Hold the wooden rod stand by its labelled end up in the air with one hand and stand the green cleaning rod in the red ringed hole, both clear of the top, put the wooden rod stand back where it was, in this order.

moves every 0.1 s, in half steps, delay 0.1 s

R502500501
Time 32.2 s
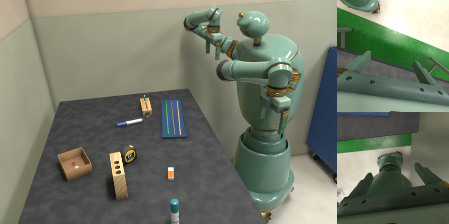C529 R551626633500600499469501595110e526595698 L589646486500600500530500405110e556614547

B501501499
L502498501 B502505497
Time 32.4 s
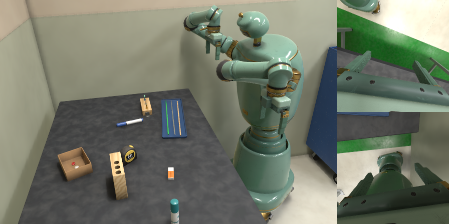C529 R551626634500600499469501595110e526595698 L588646486500600500530500405110e556614547

R500498500 B505509495
B508514492
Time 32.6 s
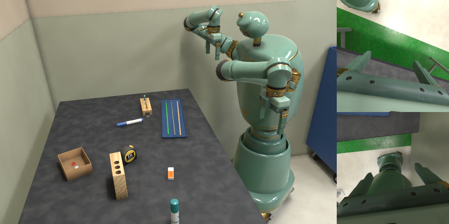C529 R551626632500600499469501595110e526595697 L587645485500600500529500404110e555613545

B510518490
B512523487
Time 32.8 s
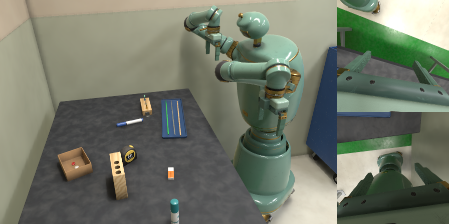C529 R550626630500600499470501596110e526595696 L585645482500600500528500404110e554613544

B515527485
B517531482
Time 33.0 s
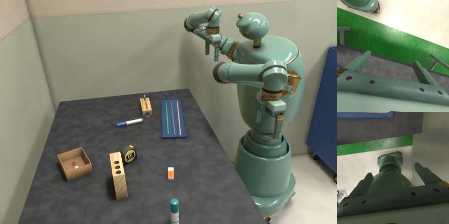C529 R549626625500600499473501596110e526595690 L580645476500600500526500403110e549613538

B519534480
B521537478
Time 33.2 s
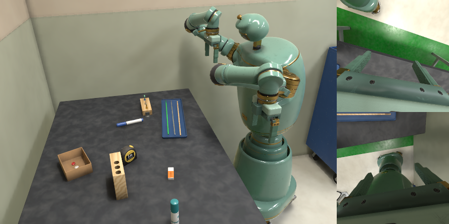C529 R548626621500600499475501597110e526595688 L575646472500600500524500403110e548613536

B523540477
R500500498 B524542476
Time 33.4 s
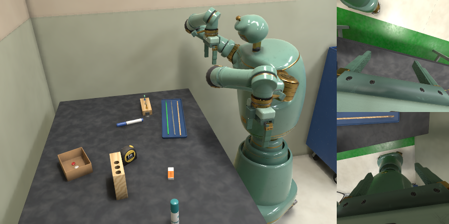C529 R546626615500600499478501598110e527595683 L568645465500600500520500402110e543613530

B525544475
B525545474
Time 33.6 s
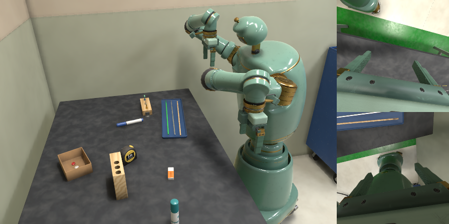C529 R543626608500600499482501598110e526595677 L560646457500600500517500401110e537613523

B526546473
B526546473
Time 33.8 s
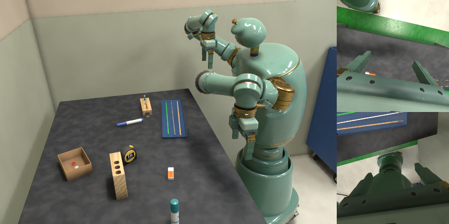C529 R540626601500600499485501599110e526595670 L551646450500600500513500401110e531613516

B526546473
B526545474
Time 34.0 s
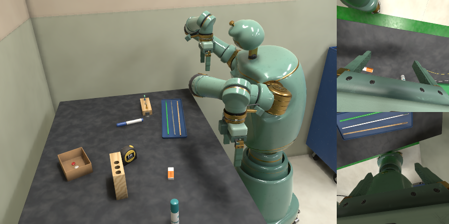C529 R536626592500600499490500600110e525595660 L539646440500600500508500400110e521613507

B525544475
B524542475
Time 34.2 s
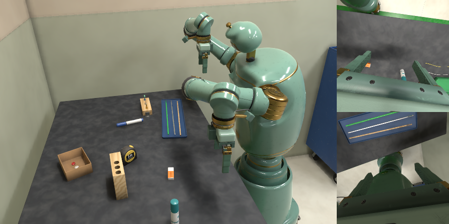C529 R533626587500600500493500600110e524595657 L532646435500600500505500400110e517613503

B523540476
B522539478
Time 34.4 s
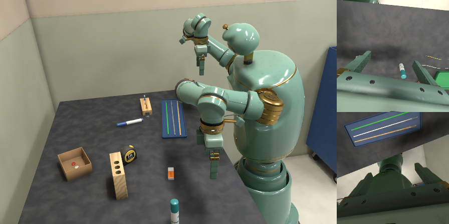C529 R528626579500600500498500600110e523595648 L521646428500600500501500400110e507613495

B520536480
B518532481
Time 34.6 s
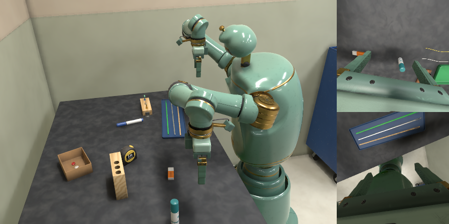C529 R525626574500600500501500600110e522595643 L513646423500600500498500400110e501613491

B515528484
B513525486
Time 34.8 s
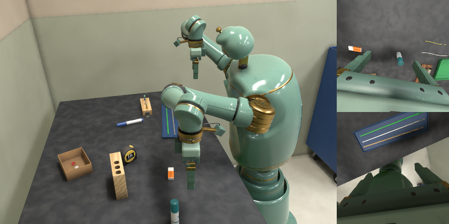C529 R523626571500600500503500600110e521595641 L508646420500600500496500400110e499613489

B511520488
B509516491
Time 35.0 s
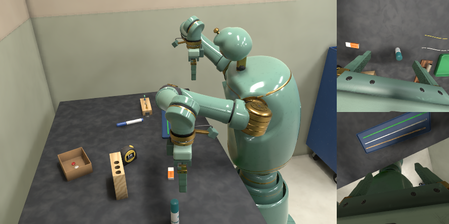C529 R521626567500600500505500600110e520595638 L503646417500600500494500400110e495613486

B506511494
B504506496
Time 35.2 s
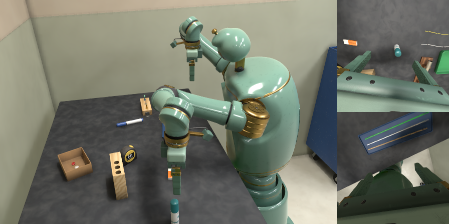C529 R519626565500600500506500600110e519595635 L499646415500600500492500400110e491613483

hold
hold
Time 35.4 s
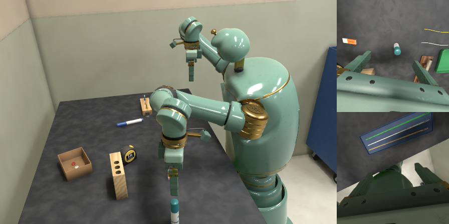C529 R519626565500600500506500600110e519595634 L498646415500600500492500400110e490613483

hold
hold
hold
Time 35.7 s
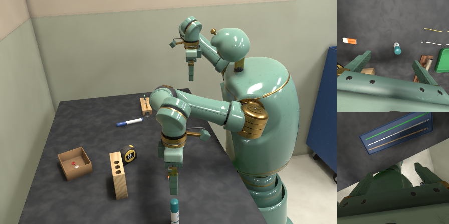C529 R519626565500600500506500600110e519595634 L498646415500600500492500400110e490613483

hold
R502496500 L502496500
R504488500e508486501 L504488500e504492498
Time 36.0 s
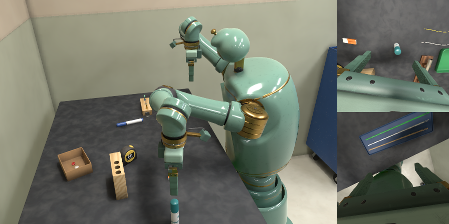C529 R519626565500600499506501600110e519595634 L498645415500600500492500400110e490613483

R506474500e516468501 L504474500e508482497
R506460500500500502500e524454502 L504460500500500502500e514470497
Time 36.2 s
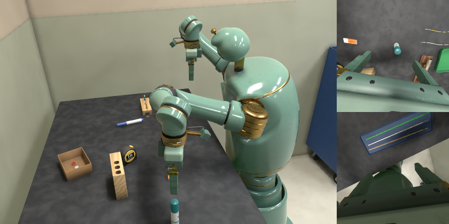C529 R519624565500600500506500600110e520594634 L498644415500600500492500400110e491613483

R504450500e526446500 L504448500e516460497
R502444500e526444500 L504444500e518454497
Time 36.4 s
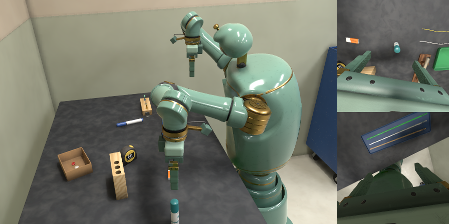C529 R520618565499600500506500600110e524586634 L499637415499600500492500400110e493607483

R502448500e524446500 L502448500e518456499
R502450500e524448500 L500450500e516458499
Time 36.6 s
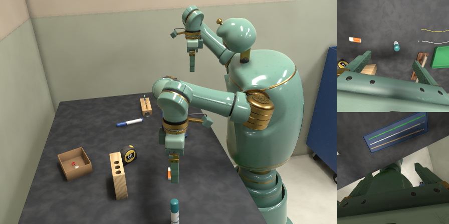C529 R520613565499600500506501600110e525583634 L499633415499600500492500400110e494605483

R500456500e520454501 L500458500e514462499
R500462502e516460501 L502464500e512468499
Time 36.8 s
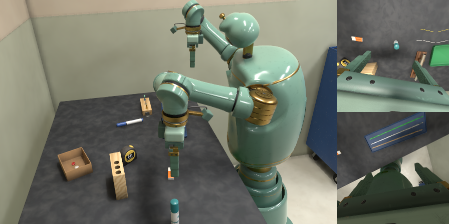C529 R520607565499600500506500600110e529575634 L499627415499600500492500400110e496598482

R500464500e514460501 L500462500e512468499
R500458500e516454499 L500456500e514462499
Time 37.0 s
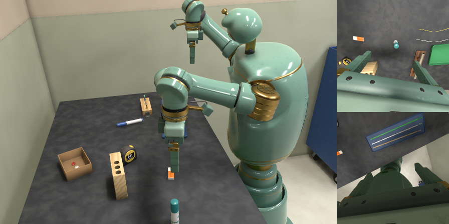C529 R520603565499600500506500600110e530570634 L499623415500600500492500400110e498595482

R500456500e516452499 L500456500e514460499
R500456500e516452499 L500456500e514460499
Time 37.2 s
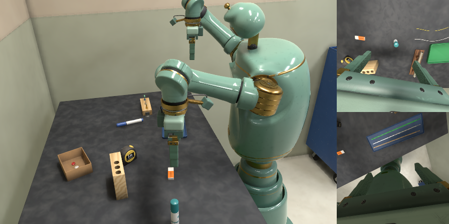C529 R519600565499600500506500600110e531568634 L499619415499600500492500400110e499592482

R500456500e516452499 L500456500e514460497
R500460500e514454499 L500460500e512466497
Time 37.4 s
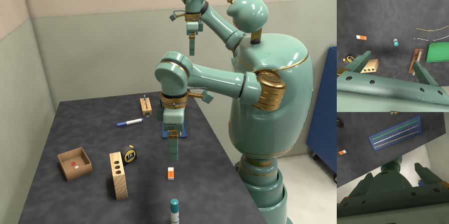C529 R519595565499600500506500600110e533563634 L499615415499600500492500400110e500588482

R498468500e512460501 L500470500e510474497
R498484500500500498500e506476502 L500484500
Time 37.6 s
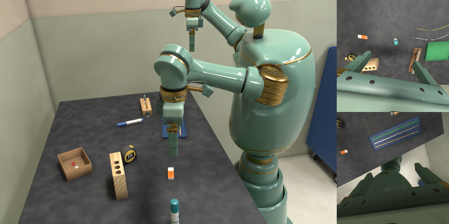C529 R519591565499600500506500600110e534558634 L498611415499600500492500400110e501584482

L498496500500500498500
hold
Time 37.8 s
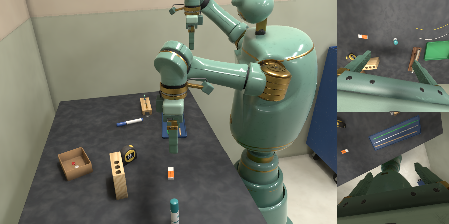C529 R519590565500600500506500600110e535555634 L499610415500600500492500400110e502583482

hold
hold
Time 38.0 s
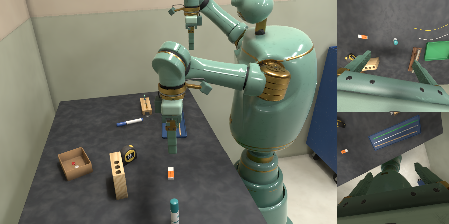C529 R519590565500600500507500600110e535555634 L498610415501600500492500400110e502583482

hold
R496512500500508500460 L493506509498506500466
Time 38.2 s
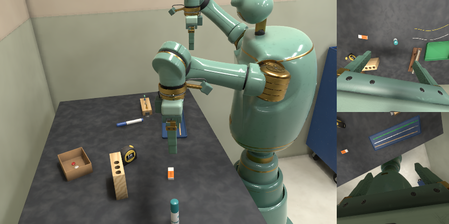C529 R519590565500600500506500600110e535555634 L498610415500600500492500400110e502583482

R488530501500518500460 L479516519494514498500
R478558504500530500460 L460530535490526495500
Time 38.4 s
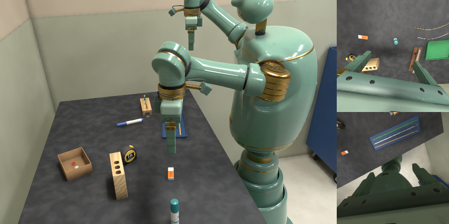C529 R518592565500600500510500599083e535555634 L497611416500600499489499401110e502583482

R470578504500542502460 L447542548485538493500
R466594502500552502469 L438550556483544491500
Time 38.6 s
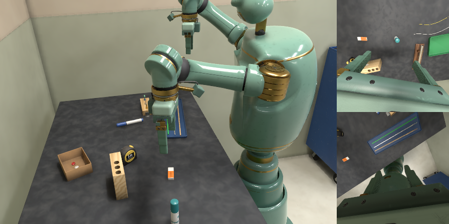C529 R514601565500600500527500596030e531561635 L491616421503600492474493404098e502592490

R464600500500556500500 L432554559483546491500
R464600500500556500500 L430554559483546489500
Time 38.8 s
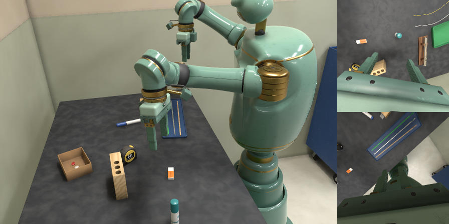C529 R511609565500600500542500591028e530564635 L485620426505599487462490408076e503596493

R462600501500556502500 L430554559483546487500
R462602501500556502500 L432554561485546485500
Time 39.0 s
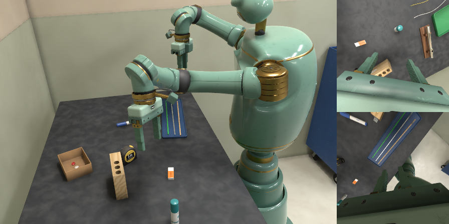C529 R507620565500600500559500581028e527571636 L478626432506598480447486417076e505604499

R462602503500556502500 L432554561485546483500
R462602503500556502500 L432552559485544481500e517552511
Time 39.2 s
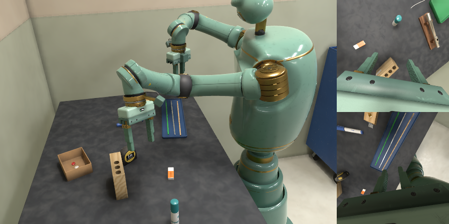C529 R503631566500600500575500566028e524577636 L470632439509596473433486428076e507611502

R462600501500556502500 L430552559487544481500
R458600501500556502500 L430552559487544479500e507538487
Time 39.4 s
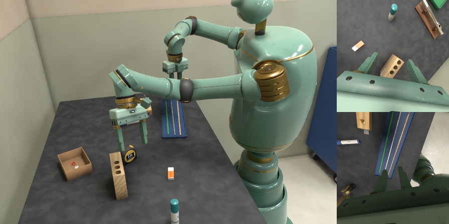C529 R498645566500600500589500545028e521588635 L461639447511593465418489444076e510618504

R458598501500554502500 L430550559487542479500e500530476
R460594501500548502500 L434550557489536481500
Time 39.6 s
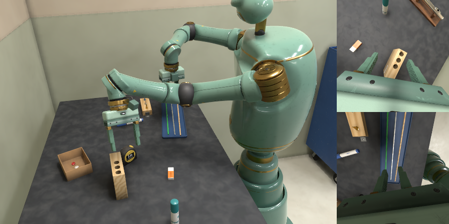C529 R493655566500600500596500526028e520595634 L454645453513590458410493458076e510621501

R466586502500540502500 L439546552491530485500
R476564502500526502500 L456532537495520490500
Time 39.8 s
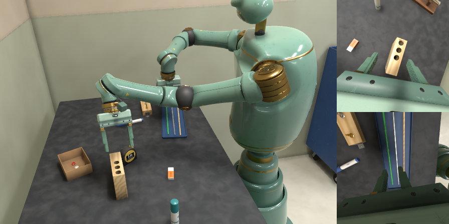C529 R489665566501600500599499511028e519601632 L447650459514587453405498468076e508621498

R488542501500512502500 L473518522
R496520500 L488506507500502500500
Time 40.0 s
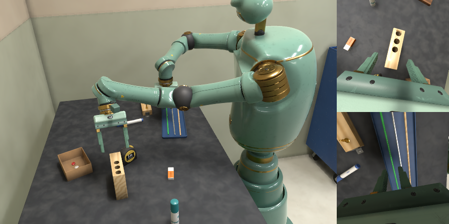C529 R488670566500600500600500506028e519604631 L444653462515586451404501472076e507620496

R500506500 L496498500
L500498500
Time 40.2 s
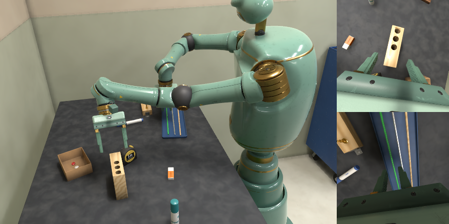C529 R488671566500600501600500506028e519605631 L444653462515586451404501472076e507619495

hold
hold
hold
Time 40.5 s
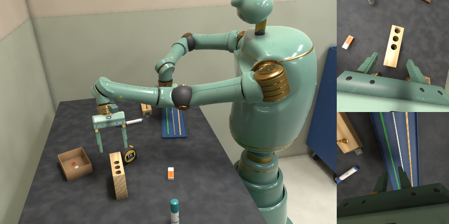C529 R488671566500600500600500506028e519605631 L444653462514586451404500472076e507619495

R502496500 L500496498
hold
hold
